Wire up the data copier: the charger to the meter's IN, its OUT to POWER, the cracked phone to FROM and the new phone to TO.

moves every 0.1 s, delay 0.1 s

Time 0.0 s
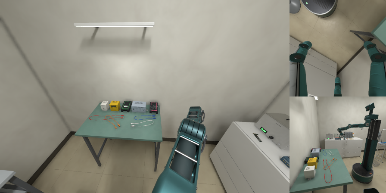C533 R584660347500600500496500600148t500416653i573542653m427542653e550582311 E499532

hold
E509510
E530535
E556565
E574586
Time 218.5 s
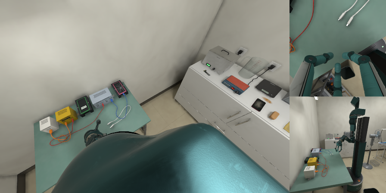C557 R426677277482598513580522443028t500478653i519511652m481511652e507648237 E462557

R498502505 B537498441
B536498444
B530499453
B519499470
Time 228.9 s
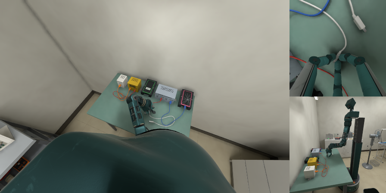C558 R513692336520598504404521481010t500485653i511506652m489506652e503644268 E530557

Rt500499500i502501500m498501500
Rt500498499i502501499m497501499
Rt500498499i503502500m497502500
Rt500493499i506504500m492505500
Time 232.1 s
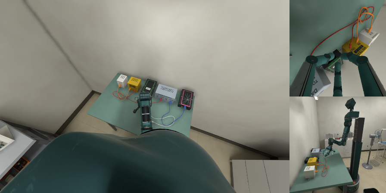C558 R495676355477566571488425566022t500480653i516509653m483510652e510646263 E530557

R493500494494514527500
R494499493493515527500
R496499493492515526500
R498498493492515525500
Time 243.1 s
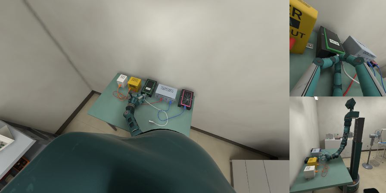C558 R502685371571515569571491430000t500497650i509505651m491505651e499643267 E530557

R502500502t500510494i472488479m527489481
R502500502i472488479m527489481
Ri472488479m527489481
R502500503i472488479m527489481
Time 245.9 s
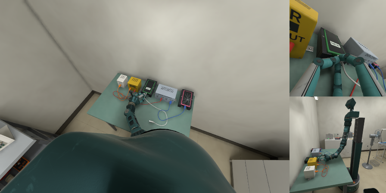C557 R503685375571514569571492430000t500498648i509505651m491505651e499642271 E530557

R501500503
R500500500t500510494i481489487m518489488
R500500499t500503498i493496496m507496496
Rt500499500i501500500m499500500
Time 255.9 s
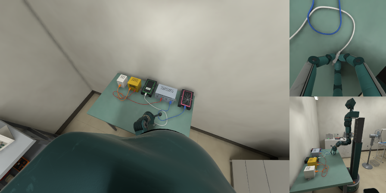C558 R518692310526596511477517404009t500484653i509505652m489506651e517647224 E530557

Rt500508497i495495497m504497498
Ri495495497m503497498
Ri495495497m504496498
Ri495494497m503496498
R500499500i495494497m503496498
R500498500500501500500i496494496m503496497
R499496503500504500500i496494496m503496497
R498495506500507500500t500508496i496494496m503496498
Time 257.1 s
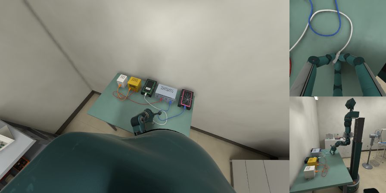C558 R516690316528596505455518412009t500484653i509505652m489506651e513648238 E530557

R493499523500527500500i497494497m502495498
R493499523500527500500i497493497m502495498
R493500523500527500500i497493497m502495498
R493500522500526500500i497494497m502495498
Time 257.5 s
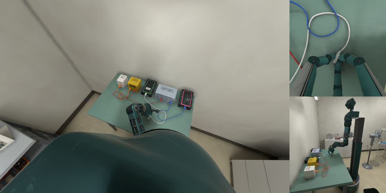C558 R513690325527596494425517436009t500484653i509505652m489506651e506647258 E530557

R494500521500525500500i497494497m502495498
R495501518500522500500i497494497m502495498
R496503514500517500500i497494497m502495498
R497505509500511500500i497494497m502495498
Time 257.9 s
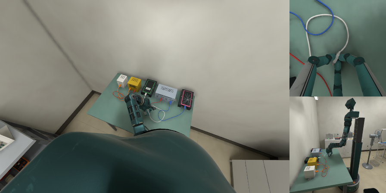C558 R511690333524596485408517465009t500484653i510505652m489506651e501641273 E530557

R499504504i497494497m502495498
R500503501500501501500i497494497m502495498
Ri497494497m501495498
R500501499500500500500i497494498m501494498
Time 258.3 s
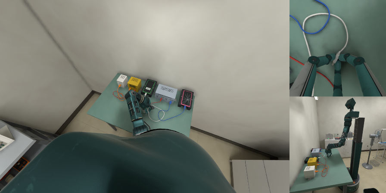C558 R510692334522596484406517472009t500485652i510506652m489506651e501640276 E530557

Ri497494498m501494498
Rt500508496i497494498m501494499
Rt500506497i498495498m501496499
Rt500502499i499498499m500499499
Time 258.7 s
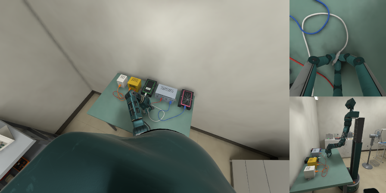C558 R510692334522596484406517472009t500485652i510506652m489506651e501640276 E530557

Rt500499500i501500500m499500500
Rt500499500i501501500m499501500
Rt500499500i502501500m498501500
Rt500498500i503502500m497502500
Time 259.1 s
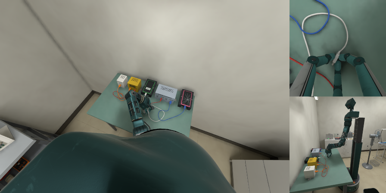C558 R510692334522596484406517472012t500482653i511506652m488507651e501640276 E530557

Rt500495500i507504500m494503501
Rt500494499i508504500m493504501
Rt500497499m495503501
Rt500499500
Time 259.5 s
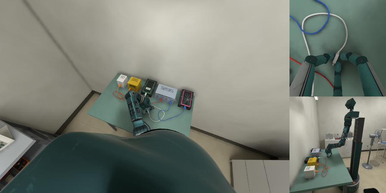C558 R510692334522596484406517472025t500477652i517510652m483510651e501640276 E530557

Rm497502501
R500498500
R500494500
R500488501
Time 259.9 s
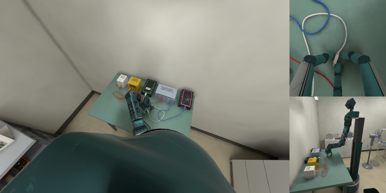C558 R510691334522596484406517472029t500477653i519511652m480511652e501640276 E530557

R501483502502501501500t500503500i498499500m502499500
R503478505507503501500t500502499i498499499m502499499
R504476508512505502500t500506498i494496498m507496498
R503477513518507505500t500501500i501500500m500500501
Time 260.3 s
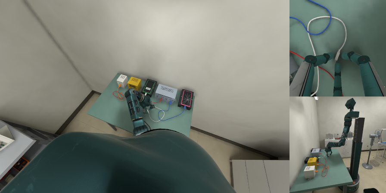C558 R511684336521597490405518475025t500479652i518510652m481511652e501641275 E530557

R500480517522510508500t500503499i498499499m503498499
R496484518523512512500t500499501i501501501m499500501
R492486518522512515500t500501500i498499500m503498499
R488489517521512518500t500504499i494497498m506496498
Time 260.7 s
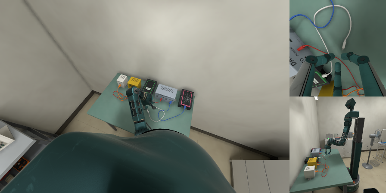C558 R509676344507598518401508494021t500481652i516509651m484509652e504642272 E530557

R486490516519513519500t500500501i501500501m499500501
R485490515517513521500
R484489514516514523500t500497501
R484489512514514524500
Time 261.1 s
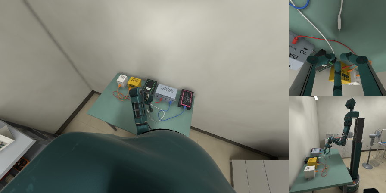C558 R503671351486589544403479511020t500482653i516509652m484509652e506644268 E530557

R485489510511514524500
R487489509509515525500
R488489508508516525500
R489489506506516525500
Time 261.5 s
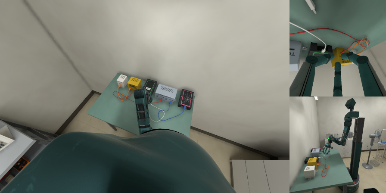C558 R496666356468572562421444525022t500481652i517510652m483510653e508645266 E530557

R490490504504516526500
R493491503502516526500
R495492502500516526500
R497493501498516526500
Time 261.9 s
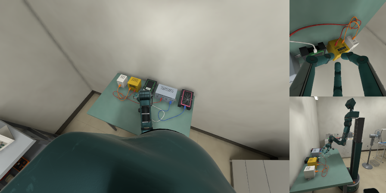C558 R492661358461555574454419537022t500481652i517510652m483510653e511646263 E530557

R498494499497516526500
R500496498495516525500
R501498497493516525500
R503499496491516525500
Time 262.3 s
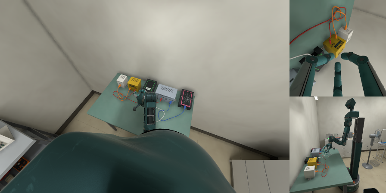C558 R491659358461545580497412548022t500481652i517510652m483510653e512646260 E530557

R504501495490516524500
R505502494489515524500
R505504493488515524500
R506505492487515523500
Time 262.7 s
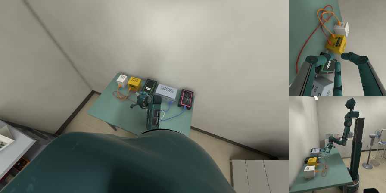C558 R493659355464545582538427557022t500481652i517510652m483510653e514647258 E530557

R507506491486514523500
R508507490486513523500
R508508490485513522500
R508508489484513522500
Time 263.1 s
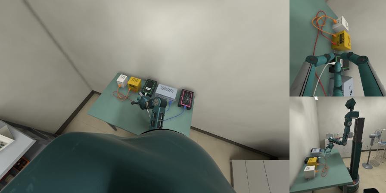C558 R496662351465550579570457558022t500481652i517510652m483510653e515647255 E530557

R509509488483513522500
R510510487483513522500
R510510486483513522500
R510510486483512522500
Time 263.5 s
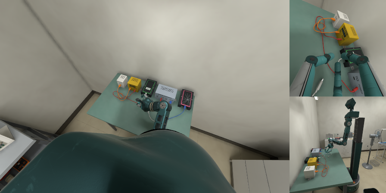C558 R500666346462557573588497548022t500481652i517510652m483510653e516648252 E530557

R511511485483512522500
R512511484483512522500
R512511484483512522500
R512511484483512523500
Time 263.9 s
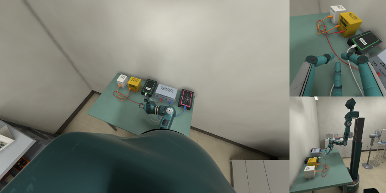C558 R505671339455562565589535528022t500481652i517510652m483510653e516648248 E530557

R513512483484512523500
R514513483484512522500
R514514482484513522500
R514516481485513523500
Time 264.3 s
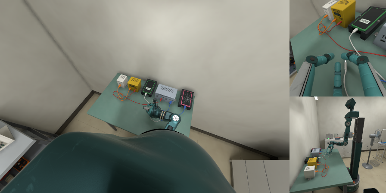C558 R510676332445560558574567501022t500481652i517510652m483510653e515648245 E530557

R514516481486513522500
R514515482487512520500
R512514484488511517500
R508511489492508513500
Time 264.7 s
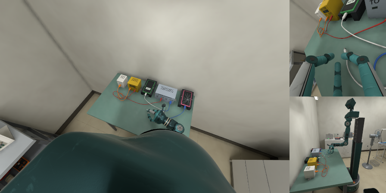C558 R516682324438553557548584474022t500481652i517510652m483510653e513648243 E530557

R504507493495505507500
R502503497498503503500
hold
R500500500500500500500
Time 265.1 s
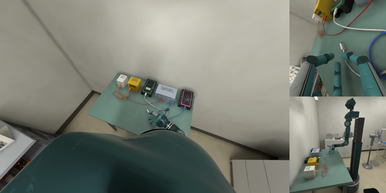C558 R518684322437551559537586465022t500481652i517510652m483510653e513648242 E530557

hold
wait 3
R499501503
R498502506
R496504511
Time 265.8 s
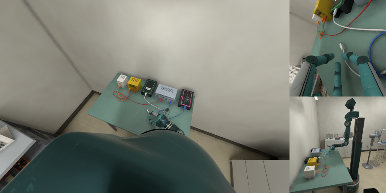C558 R517685322437551558537586465022t500481652i517510652m483510653e513648242 E530557

R493506515
R492508518499500499500
R492508518
R494508515
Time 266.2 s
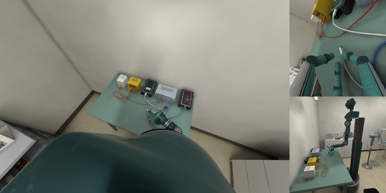C558 R514687329437552558538585465022t500481652i517510652m483510653e515648245 E530557

R495509510
R497509505
R499507503
R500505502
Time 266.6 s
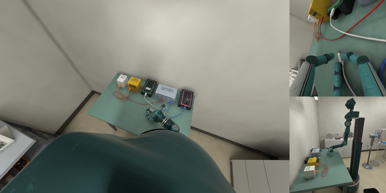C558 R513691333437552558538585465022t500481652i517510652m483510653e517648248 E530557

R500503501
hold
hold
Rt500503500i498499500m502499500
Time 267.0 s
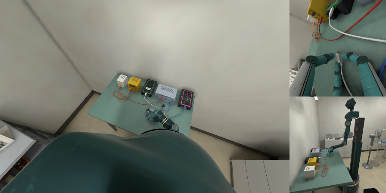C558 R513692333437552558538586465021t500481652i516509652m484509652e518648248 E530557

Rt500505500i496498500m504498500
R499502500t500505500m504498500
Rt500505500i496498500m504498500
Rt500505500i496498500m504498500
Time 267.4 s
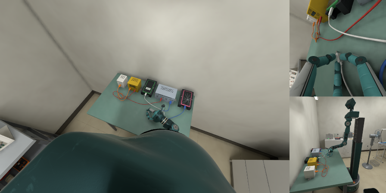C558 R512692333437552558538585465012t500486652i513507652m488507652e517648248 E530557

Rt500505500i501500500m499500500
Rt500505500m499500500
Rt500501499i498499499m502499499
Rt500503498i493496497m508496497
Rt500506496i489494495m512493494
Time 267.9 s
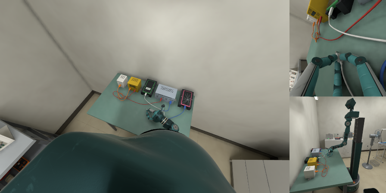C558 R512692333437552558538585465008t500490652i512507652m489507652e517648248 E530557

Rt500508496i488493494m512493494
Rt500508496m511494494
hold
hold
Rm511494494
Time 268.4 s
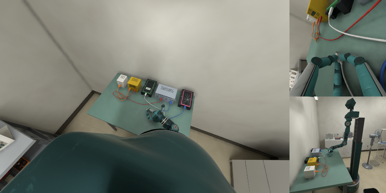C558 R512692333437552558538585465006t500491652i511506652m490506652e517648248 E530557

Rm511494494
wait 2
R500498500t500513492i480489487m519490487
R500495500t500522486i470483477m529484477
R501490502501501499500t500524483i467481472m532482472
R501484504503501497500t500523484m532482473
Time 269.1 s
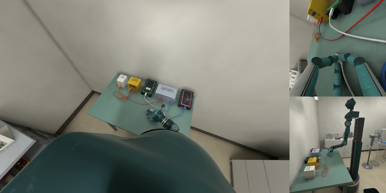C558 R512690333438552558538585465002t500493650i510506652m491505651e517648247 E530557

R501477508508502493500t500522485m532483473
R501473513512504489500i467482472m532483473
R499471518515507484500m532483473
R496471522516510481500
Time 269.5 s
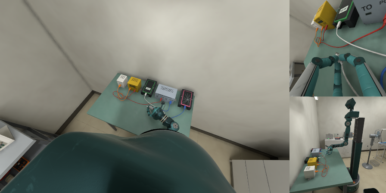C558 R513680339450551570550583475002t500494650i510506652m491505651e513648243 E530557

R493475523514514479500m532483473
R492480521510517479500i467482471m532483473
R493487516507519479500t500521486i467482471m532483473
R495494512504521480500i467482471m532483473
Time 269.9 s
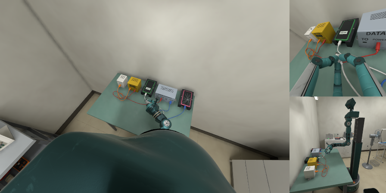C558 R511671348483550585568569474002t500494650i510506652m491505651e509648233 E530557

R498500507503522480500i467482471m532484473
R499504503503520480500i467482471m532484473
R499507500503516481500i467482471m532484473
R501507498503514482500i467482471m532484473
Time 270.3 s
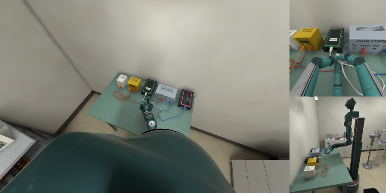C558 R511672350521545587575549456002t500494650i510506652m491505651e512647227 E530557

R509506497502515484500i466482471m532484473
R517506497502516486500i466482471m533484473
R522507499501516486500i466482471m533484473
R522510503499514484500i466482471m533484473
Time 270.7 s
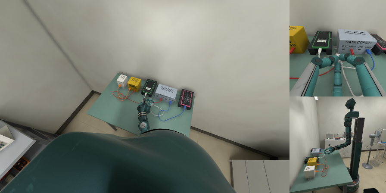C558 R518674349549534580573534441002t500494650i510506652m491505651e514647229 E530557

R516516509496510480500i466482471m533484473
R511521514493507477500i466483471m533485473
R509523516491504476500i466483470m533485473
R510522516491503479500i466483470m533485473
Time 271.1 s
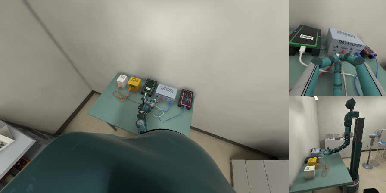C558 R524681354566521572572506431002t500494650i510506652m491505651e512648239 E530557

R509517513492502486500t500520486i466483470m533485473
R507511509494501492500i466483471m533485473
R504506504497500496500t500522484i468482473
R501502501
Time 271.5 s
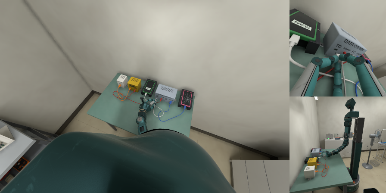C558 R527686358571516569571489430002t500494650i510506652m491505651e511648246 E530557

hold
hold
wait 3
R500500501
R500500503501500500500
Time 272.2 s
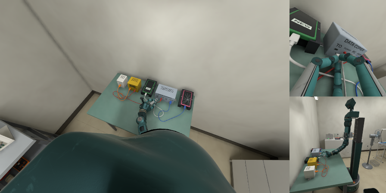C558 R527686358571516569571489430002t500494650i510506652m491505651e511648246 E530557

R501499505502500499500
R502499505502500499500
R502500506
R502499506
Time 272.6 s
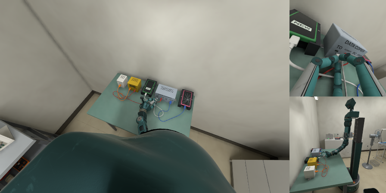C558 R527686360571514569571490430002t500494650i510506652m491505651e510648249 E530557

R502500504
R502501502
hold
R502501501
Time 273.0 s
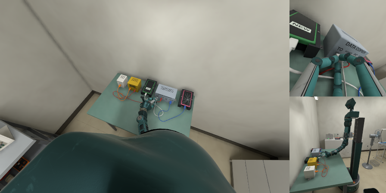C558 R528686361571514569571490430002t500494650i510506652m491505651e510648250 E530557

R502501502
R501500503
R502500506500500500500
R503499508
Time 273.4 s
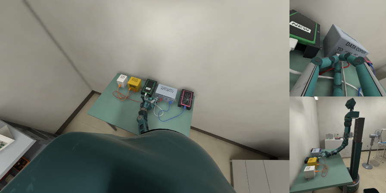C558 R528686362571514569571490430002t500494649i510506652m491505651e510648251 E530557

R504499511
R505499513
R505498513
R505498511
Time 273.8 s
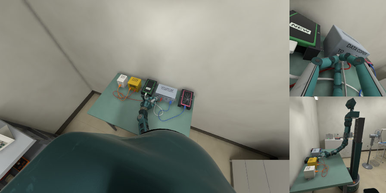C557 R529686365571514569571490430001t500495649i510506651m491505651e510648254 E530557

hold
R506498510
hold
hold
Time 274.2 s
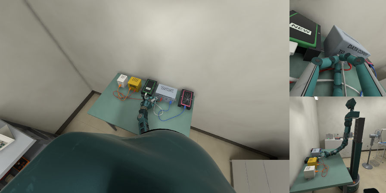C557 R529686365571514569571490430001t500496648i510506651m491505651e511648255 E530557

hold
R505498508
R504499506
R503499503
R501500500
R500500498
